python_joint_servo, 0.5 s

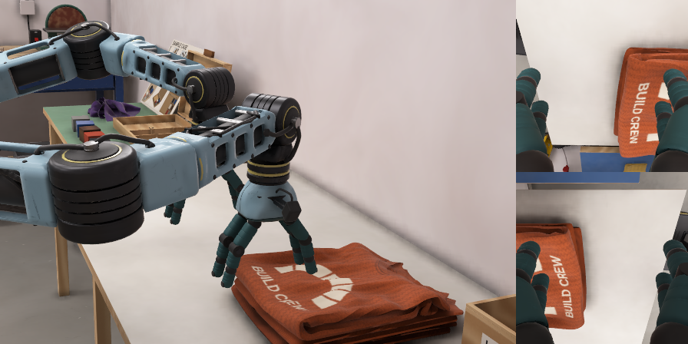R joints 93 48 -86 88 91 -96 -146, 531 -250 175, 0 0 -100, -99 -10 0, 112, tips 19 -66 131, 19 66 131, -19 66 131, -19 -66 131. L joints 109 12 -108 77 -69 81 67, 509 13 175, 0 0 -100, 99 11 0, 112, tips 19 66 131, 19 -66 131, -19 -66 131, -19 66 131. Torso joints 665. Base. Camera 218 -1158 599, 30 91 -28, 95 -30 3
right.servo_j([1.617, 0.837, -1.494, 1.529, 1.590, -1.680, -2.551])
right.gripper.move(0.112)
right.move_thumb(0.019, -0.066, 0.131)
right.move_index(0.019, 0.066, 0.131)
right.move_middle(-0.019, 0.066, 0.131)
right.move_ring(-0.019, -0.066, 0.131)
left.servo_j([1.897, 0.201, -1.878, 1.336, -1.202, 1.420, 1.166])
left.gripper.move(0.112)
left.move_thumb(0.019, 0.066, 0.131)
left.move_index(0.019, -0.066, 0.131)
left.move_middle(-0.019, -0.066, 0.131)
left.move_ring(-0.019, 0.066, 0.131)
torso.move(0.665)
base.move(0.000, 0.000, 0.000)

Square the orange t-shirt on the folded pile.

right.servo_j([1.617, 0.839, -1.494, 1.533, 1.591, -1.681, -2.550])
left.servo_j([1.899, 0.203, -1.877, 1.340, -1.202, 1.420, 1.168])
left.gripper.move(0.111)
